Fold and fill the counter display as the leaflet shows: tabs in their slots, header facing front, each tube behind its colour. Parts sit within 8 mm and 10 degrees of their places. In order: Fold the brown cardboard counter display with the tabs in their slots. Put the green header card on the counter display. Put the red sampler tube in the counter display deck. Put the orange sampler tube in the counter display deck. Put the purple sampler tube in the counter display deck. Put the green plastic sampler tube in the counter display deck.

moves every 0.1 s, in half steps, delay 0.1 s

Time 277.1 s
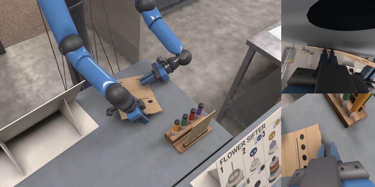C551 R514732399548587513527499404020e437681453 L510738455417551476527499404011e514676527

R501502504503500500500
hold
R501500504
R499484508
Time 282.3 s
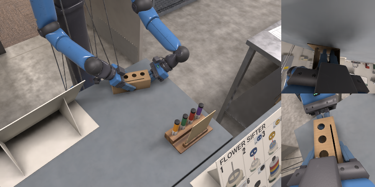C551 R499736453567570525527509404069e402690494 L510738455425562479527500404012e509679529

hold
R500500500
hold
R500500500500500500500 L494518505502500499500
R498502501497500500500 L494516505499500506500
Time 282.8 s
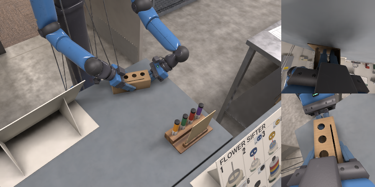C551 R499736453566570525527510404069e403690493 L510738455424562478527500404012e509679529

R500504503496500498500 L495516504497500513500
R498506504493500498500 L498516504497500515500
R498506504490498498500 L498516504497500513500
R498506504490498498500
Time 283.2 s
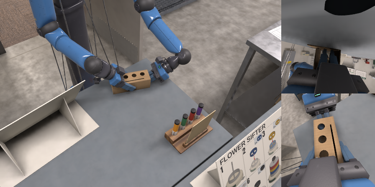C551 R499736453568571521526503404069e401690495 L510738455417551477527499404011e513676527

R498508504490498498500
R498508504492498499500 L497516503
R498508504493498498500
hold
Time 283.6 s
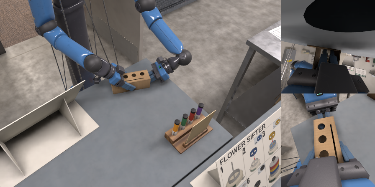C551 R498736453569571518526498404069e399690496 L510738455417551477527499404011e514676526

R500504503497498500510
R500502503503500500503
R500500503504498502511
R500498503504498502500
hold
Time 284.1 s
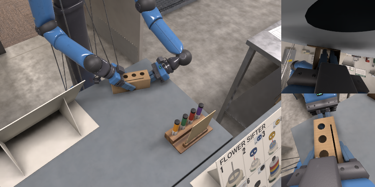C551 R498736453568571518527499404071e400690496 L510738455417551477527499404011e514676526

R503498497
hold
hold
hold
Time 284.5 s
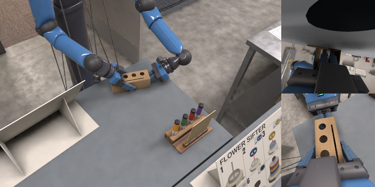C551 R498736454568571520527500404080e400690496 L510738455417551477527499404011e514676526

hold
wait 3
R503502495
hold
hold
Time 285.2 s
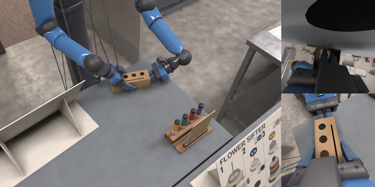C551 R499736453568571520527500404080e400690495 L510738455417551477527499404011e514676526

hold
R489490496500502500508 L497506503503500495500
R475478492500504500500 L500496503505500491500
R461462488 L515490506504502486500
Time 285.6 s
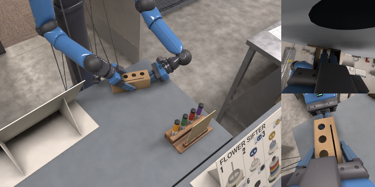C551 R497735453568571519526500404082e399690497 L510738456418553477527500404011e512678528

R450450487 L535486510504502483500
R446446488 L552484516505502481500
R447444487498504501500 L562482519505502478504
R458450480498516501500 L566482520495510473500
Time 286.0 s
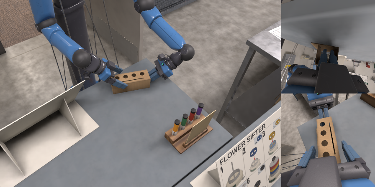C551 R487725450569571518525500403088e398689502 L517735458424562480525500403011e513678529

R467456473500530500500 L563484523487520469510
R472460466500542500500 L557486525482526466500
R474460462500548500500 L553486526478530461505
R476464462500540500500 L550484529477532460500
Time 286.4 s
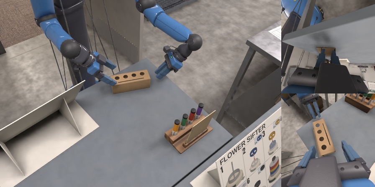C551 R479714443570571500500500400088e395686511 L532731463441579483508485402027e513679533

R480470467499528498500 L550484529477530460505
R489484481499514498500 L551484527480530460500
L551484527480530460504
R500500497 L553482529478530461500
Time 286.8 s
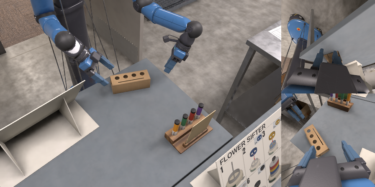C551 R475708438570570487482500402088e395686512 L542728469460590480482471406032e510682538

L555480532477530460500
L562474540478530458500
L568468545480530460500
L577464548481528464500
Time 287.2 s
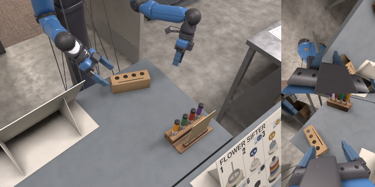C551 R475708437570570487482500402088e395686512 L555723476484594471452467419036e506686545

L582460554483524470500
L581460557488516476500
L579460554492510484500
L564468546495506491500
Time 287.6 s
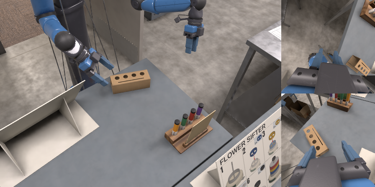C551 R475708437570570487482500402088e395686512 L572714488499592460431471434036e508686551

R500500500500502500500 L544476534499504496500
L523488518
hold
hold
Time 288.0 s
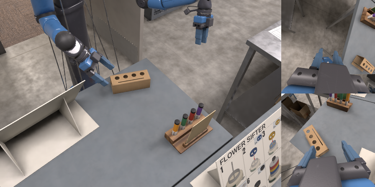C551 R475708437570570487482500402088e395686512 L583709496502591458427472437036e514684552

hold
hold
hold
R500500503
hold
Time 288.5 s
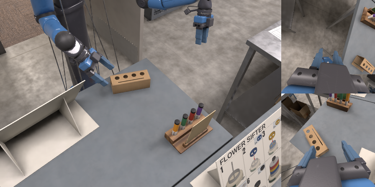C551 R475708437570570487482500402088e395686512 L583709496502591458428473437036e514684552

R498498501
hold
hold
B500501500
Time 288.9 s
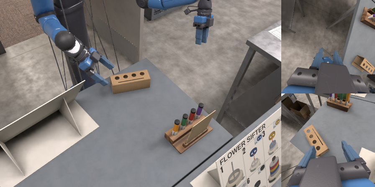C551 R475708438570570487482500402088e395686513 L583709496502591458428473437036e514684552

B500503496
B498506489
B497510480
L500498503 B496514472
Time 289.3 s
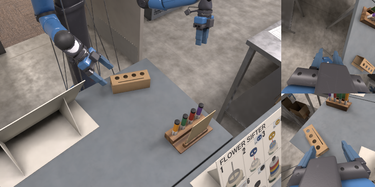C551 R474708438569570485479500402088e395686514 L582709494501591459426473438036e515684551

B495518464
B494522457
B493526450
B492530443
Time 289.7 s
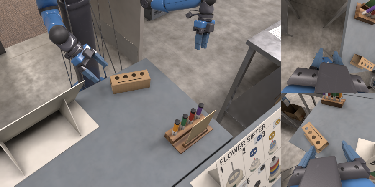C551 R465708442567570477468500405088e396686525 L580709484496591459419473447036e519684550

B492532438
B492535433
B491537428
B490539424
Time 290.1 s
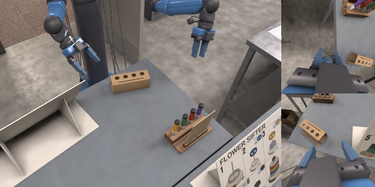C551 R452708452560570463447500415088e404686550 L573709467487591461410473467036e529684544

B490540422
B491542420
B491542419
B490542419
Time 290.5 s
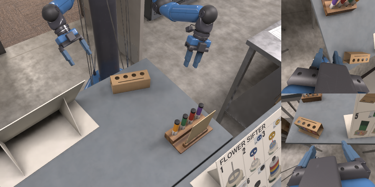C551 R441708464551570450430500428088e413686567 L563709453479591464405473487036e535684538

B490542419
B490541420
B491540423
B491538426
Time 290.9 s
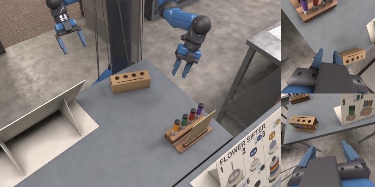C551 R431708482536570438413500450088e436686591 L546709438470591471405473514036e543684527

B491536430
B491534435
B492531440
B493527446
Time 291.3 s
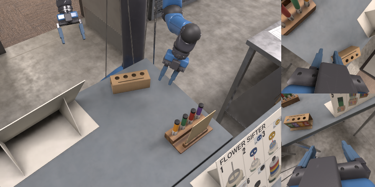C551 R428708495524570433406500466088e450686601 L533709431465591477409473530036e546684520

B494524453
B494521460
B495517467
B496513475
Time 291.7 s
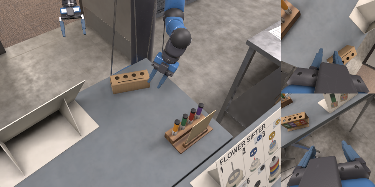C551 R427708506514570430402500481088e467686608 L521709427462591483414473544036e547684512

B498508483
B499504492
hold
hold
